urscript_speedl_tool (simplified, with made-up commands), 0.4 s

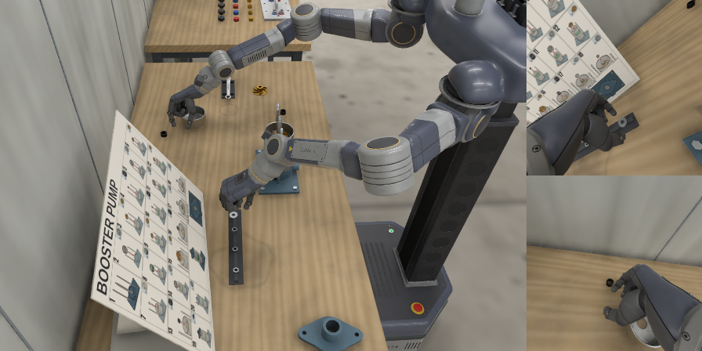R -246 911 1158, -11 92 -38, -96 0 29, 19, tips 15 23 125, 16 70 126, 6 44 74, -10 40 66, -22 39 60. L -50 906 804, 0 100 1, 100 0 8, 21, tips 15 -22 125, 15 -72 126, 6 -43 74, -10 -40 66, -22 -39 60. Base. Camera 959, 2 70 71, 100 -2 0

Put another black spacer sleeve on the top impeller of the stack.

right: speedl(in_tool([0.000, -0.004, -0.003, 0.00, 0.00, 0.00]), a=5)
right: rq_move(206)
right: set_thumb([0.000, 0.000, 0.000])
right: set_index([0.000, 0.000, 0.000])
right: set_middle([0.000, 0.000, 0.000])
right: set_ring([0.000, 0.000, 0.000])
right: set_little([0.000, 0.000, 0.000])
left: speedl(in_tool([0.000, 0.004, -0.002, 0.00, 0.00, 0.00]), a=5)
left: rq_move(200)
left: set_thumb([0.000, 0.000, 0.000])
left: set_index([0.000, 0.000, 0.000])
left: set_middle([0.000, 0.000, 0.000])
left: set_ring([0.000, 0.000, 0.000])
left: set_little([0.000, 0.000, 0.000])
set_base([0.037, 0.000, 0.000])
